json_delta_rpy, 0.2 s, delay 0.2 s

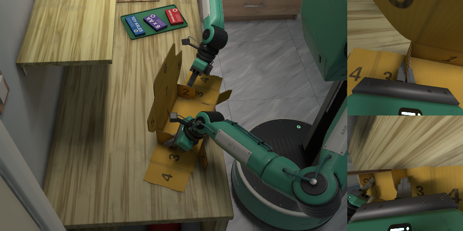R 549 -27 49, 47 36 -81, -29 -80 -52, 0. L 640 199 18, 59 -23 -77, -37 -93 0, 2. Base. Camera 686 908 1048, -6 -63 -78, -100 8 0

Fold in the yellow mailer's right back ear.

{"right": {"position": {"x": 19.8, "y": 17.6, "z": -0.8}, "rotation": {"roll": -6.4, "pitch": -0.1, "yaw": -0.4}}, "left": {"grip": 0.00}}
